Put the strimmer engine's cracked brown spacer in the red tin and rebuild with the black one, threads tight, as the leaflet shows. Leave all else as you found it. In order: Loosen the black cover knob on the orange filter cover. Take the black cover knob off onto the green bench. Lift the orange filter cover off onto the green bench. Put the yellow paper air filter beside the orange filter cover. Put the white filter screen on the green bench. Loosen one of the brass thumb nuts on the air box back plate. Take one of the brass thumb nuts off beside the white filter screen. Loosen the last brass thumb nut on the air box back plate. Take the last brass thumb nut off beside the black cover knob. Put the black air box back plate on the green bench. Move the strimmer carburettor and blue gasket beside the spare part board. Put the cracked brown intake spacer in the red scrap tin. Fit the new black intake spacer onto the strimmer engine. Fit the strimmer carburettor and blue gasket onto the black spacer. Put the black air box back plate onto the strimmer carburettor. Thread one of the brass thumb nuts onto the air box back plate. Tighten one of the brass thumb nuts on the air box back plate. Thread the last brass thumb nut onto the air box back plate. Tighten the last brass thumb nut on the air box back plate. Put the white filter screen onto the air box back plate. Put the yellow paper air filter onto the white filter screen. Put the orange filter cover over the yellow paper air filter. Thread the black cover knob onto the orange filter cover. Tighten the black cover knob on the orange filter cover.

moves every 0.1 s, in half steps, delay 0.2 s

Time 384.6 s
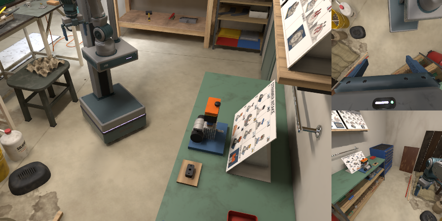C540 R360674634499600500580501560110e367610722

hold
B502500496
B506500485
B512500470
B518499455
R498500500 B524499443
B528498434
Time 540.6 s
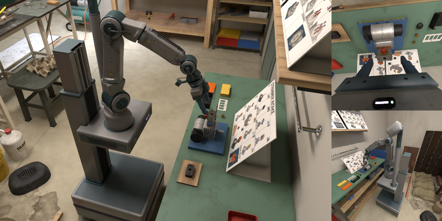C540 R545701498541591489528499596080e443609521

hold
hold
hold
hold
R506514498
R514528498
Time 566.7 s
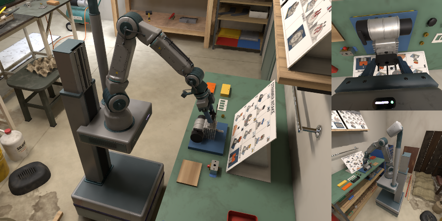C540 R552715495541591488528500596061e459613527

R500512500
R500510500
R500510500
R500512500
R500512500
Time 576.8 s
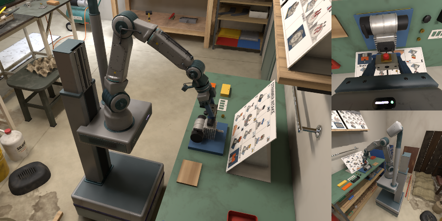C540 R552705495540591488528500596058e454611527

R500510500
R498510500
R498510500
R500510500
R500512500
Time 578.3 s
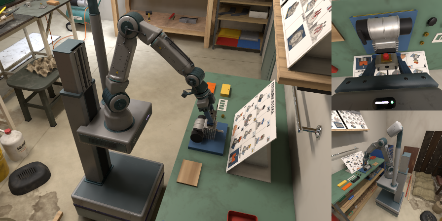C540 R552714495540591488528500596058e459613529

hold
hold
R500500500500500500500
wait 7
R500500500500500500522
hold
hold
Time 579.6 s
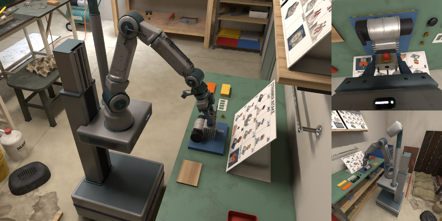C540 R552715495541591488528500596058e459613529

hold
R498496500
R492482502
R484462506
R472436519500498500500
R465424539
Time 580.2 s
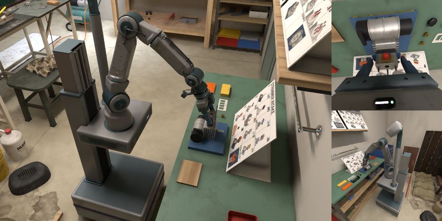C540 R551714495541591488528500596080e458612528

R489446570
R524480596500502502500
R544504615500508504500
R540512615502518506500
R528524611504536510500e554520587
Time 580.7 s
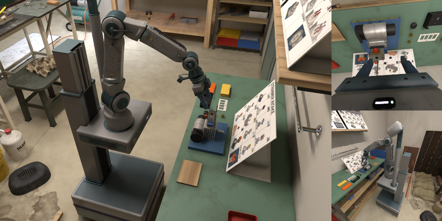C540 R550700513540591488528500596080e448610527

R520536610508556514500e562532607
R510546612512576516500
R502554608518590518500
R500558608522596516500
R502560608524596514500
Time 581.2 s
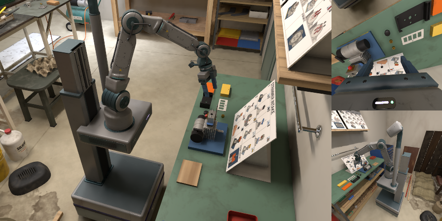C540 R556707540525595480563500577080e460617548

R502562594524592508500
R503564574524584504500
R501560548522570500500
R502554526518556498500
R502540510512538498500
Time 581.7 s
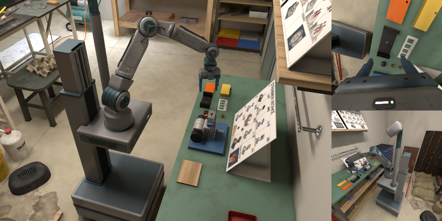C540 R556726567500600492600500497080e476633569

R502524502508522498500
R500512500
hold
R500500500500500500500
hold
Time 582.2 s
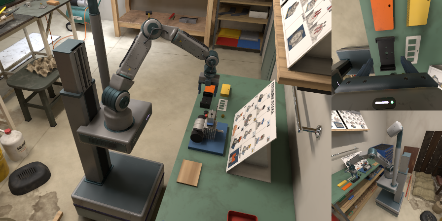C540 R557734569500600500596500473080e478635570

hold
R500516500
R500534502
R500552502
R500556500e518526518
R500546498
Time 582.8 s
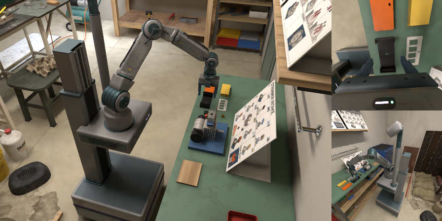C540 R557738570500600500596500473080e480637571

R502528500
R500512500
hold
hold
hold
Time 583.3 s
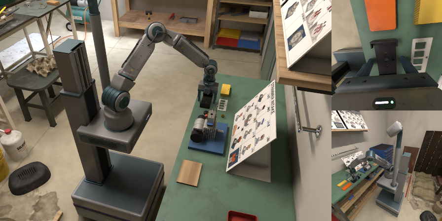C540 R557747570500600500596500473080e482641573

hold
R500502498
R500504498
R500508500
R500508500
R500500500
hold
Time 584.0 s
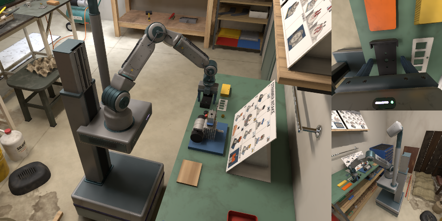C540 R557748569500600500596500473079e483641573

hold
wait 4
R500498500
hold
hold
hold
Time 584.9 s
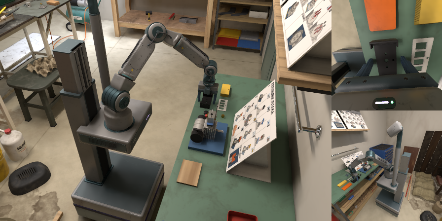C540 R557748569500600500596500473080e483641573

R500500500500500500474
hold
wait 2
R500488500
R498466500500500500495
R498434498
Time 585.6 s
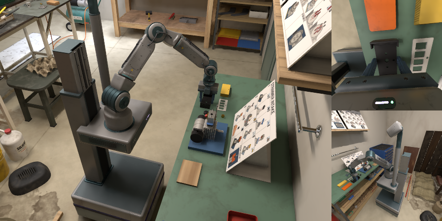C540 R557747569500600500596500473058e482641573

R500400494
R498386478
R493388456
R489398434
R487408418
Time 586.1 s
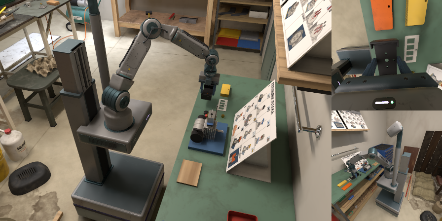C540 R557728568500600500596500473058e476633568

R486414412e473464452
R486414412
R486416412
R486418408
R484430404
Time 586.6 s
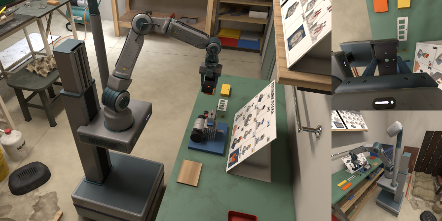C540 R553703547500600500596500473058e468622554

R482448400
R480472398
R480494398
R480508402e502496476
R480514406e504498480
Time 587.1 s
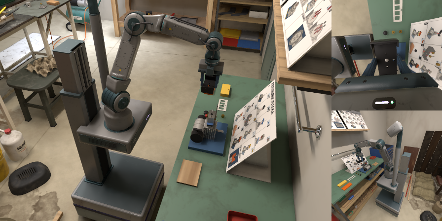C540 R548687519500600500596500472058e463616540

R481512422e506498482
R487508442e506500486
R493506468e504500494
hold
R500500498
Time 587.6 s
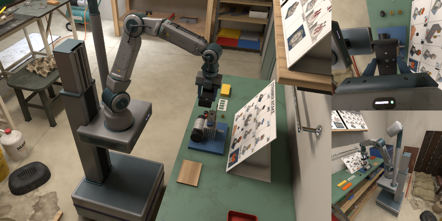C540 R543690499500600500596500472058e465615536

hold
hold
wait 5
R502500500
R506500498
R510500496
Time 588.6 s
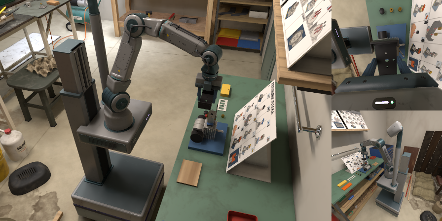C540 R543690498500600500596500472058e465615536

R510502496
R510502498
R510502498
R510500496500500498500
R510500496
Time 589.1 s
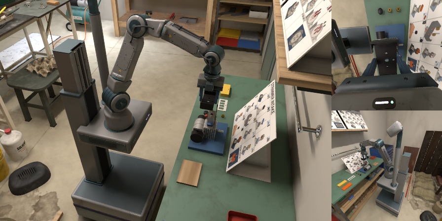C540 R546691497500600500596500472058e468616536

R510500496
R512502496
R510502496
R510502498
R510500498
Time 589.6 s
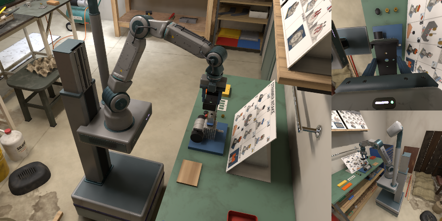C540 R549691496500600500596500472058e471618537

R512502496
R508502496
R504504500
R500506500
R500510500
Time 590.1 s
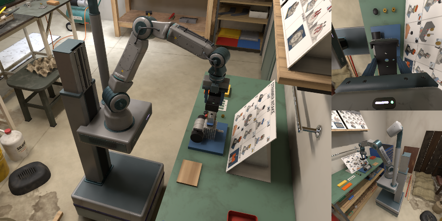C540 R551692495500600500596500472058e474619537

R500510500
R500510500
R500512500
R500512500
R500512500
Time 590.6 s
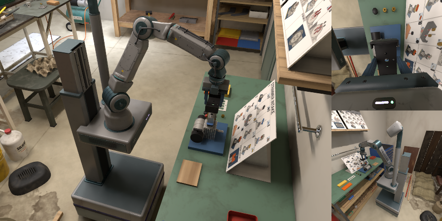C540 R551694495500600500596500472058e474619537

R500510500
R500510500
R500510500
R498512498
R498512498
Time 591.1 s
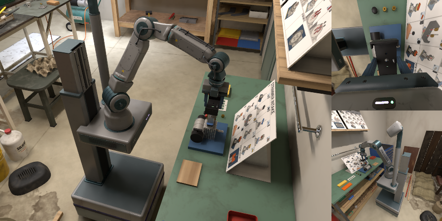C540 R551698495500600500596500472058e475620537

R500512500
R500510500
R500510500
R500510500
R500512500
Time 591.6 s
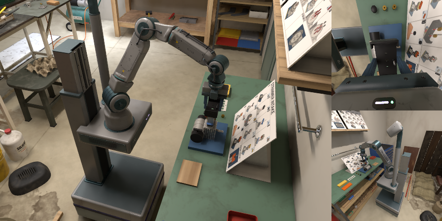C540 R551701495500600500596500472058e476620538

R500512500
R500510500
R500510500
R500512500
R500512500
